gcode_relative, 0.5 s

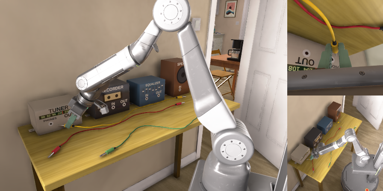R 667 69 51, 54 19 -82, -34 94 0, 13. Camera 75 656 446, 38 -86 -33, -91 -41 1

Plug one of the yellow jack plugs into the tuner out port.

G91 G1 X-5.4 Y-3.5 Z0.3 A-0.4 B0.1 C-19.7 S0.3
